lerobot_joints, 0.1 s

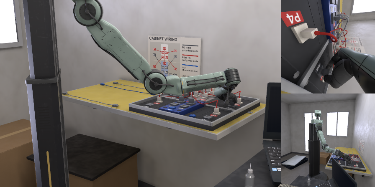R joints 5 36 61 57 -84 -144, 778 128 55, 69 37 -62, -50 87 -4, 7, tips 15 38 147, 23 74 150, 8 54 75, -13 51 67. Torso joints 671. Base. Camera 61 -1481 531, 15 96 -24, 99 -16 -2
{"j1.pos": 5.4, "j2.pos": 36.1, "j3.pos": 61.5, "j4.pos": 57.3, "j5.pos": -83.8, "j6.pos": -143.9, "grip.pos": 6, "thumb_x.pos": 15.0, "thumb_y.pos": 37.6, "thumb_z.pos": 147.4, "index_x.pos": 22.7, "index_y.pos": 73.8, "index_z.pos": 149.8, "middle_x.pos": 8.4, "middle_y.pos": 53.8, "middle_z.pos": 75.5, "ring_x.pos": -13.3, "ring_y.pos": 51.2, "ring_z.pos": 67.4, "t1.pos": 671.4, "forward.pos": 0.0, "left.pos": 0.0, "turn_left.pos": 0.0}

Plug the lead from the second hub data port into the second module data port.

{"j1.pos": 5.3, "j2.pos": 36.0, "j3.pos": 62.5, "j4.pos": 57.2, "j5.pos": -84.0, "j6.pos": -143.3, "grip.pos": 0, "thumb_x.pos": 24.9, "thumb_y.pos": 74.0, "thumb_z.pos": 131.7, "index_x.pos": 28.0, "index_y.pos": 35.9, "index_z.pos": 131.4, "middle_x.pos": 8.3, "middle_y.pos": 54.1, "middle_z.pos": 76.2, "ring_x.pos": -13.3, "ring_y.pos": 51.2, "ring_z.pos": 67.3, "t1.pos": 671.5, "forward.pos": 0.1, "left.pos": 0.0, "turn_left.pos": 0.0}
